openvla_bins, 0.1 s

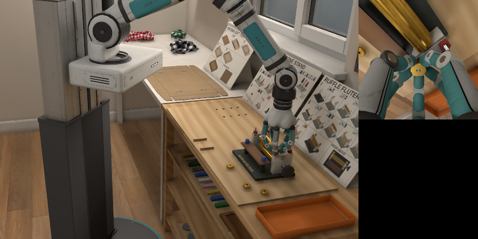R 333 96 1478, -3 92 40, 20 39 -90, 20, tips 0 -18 147, 17 -6 147, 11 15 147, -10 15 147, -17 -4 146. Base. Camera 792, 3 -92 -40

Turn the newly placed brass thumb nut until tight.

128 128 128 127 163 144 8 128 128 128 128 128 128 128 128 128 128 128 128 128 128 128 128 128 128
